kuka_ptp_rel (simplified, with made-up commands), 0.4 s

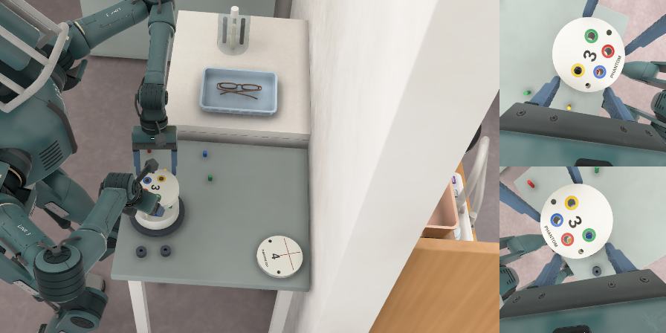R joints 116 40 -119 133 -92 45 18, 338 -58 941, 12 39 -91, 96 -29 1, 81. L joints 104 43 -107 130 -90 54 6, 344 54 942, 8 -39 -92, -99 -17 -1, 81. Torso joints 368. Base. Camera 616 -941 2347, -2 60 -80, 99 12 7

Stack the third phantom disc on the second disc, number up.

R: PTP_REL {A1 -0.47, A2 0.03, A3 -0.30, A4 -0.07, A5 -0.25, A6 -0.15, A7 -1.59}
R: GRIP(79.8)
L: PTP_REL {A1 -0.03, A2 -0.15, A3 -0.54, A4 1.21, A5 -2.56, A6 -0.11, A7 3.58}
L: GRIP(79.9)
